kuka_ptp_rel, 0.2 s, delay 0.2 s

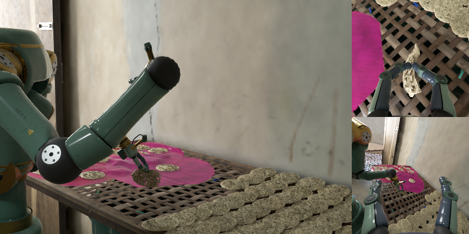R joints 49 30 -13 99 124 -84 24, 379 -75 1169, -18 98 -7, 91 20 36, 83, tips 0 -50 96, 0 49 97. L joints -8 -2 6 130 -2 -77 80, 351 204 858, 64 10 -77, -1 -99 -14, 0, tips 0 8 93, 0 -3 94. Torso joints 404. Camera 438 -1083 1240, 0 99 -17, 100 0 2

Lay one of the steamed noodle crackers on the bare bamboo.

R: PTP_REL {A1 0.03, A2 -0.02, A3 -0.02, A4 -0.06, A5 -0.01, A6 -0.01, A7 -0.02}
L: PTP_REL {A1 -3.23, A2 -2.65, A3 -4.19, A4 -2.97, A5 -4.40, A6 5.55, A7 0.59}
L: GRIP(0.6)
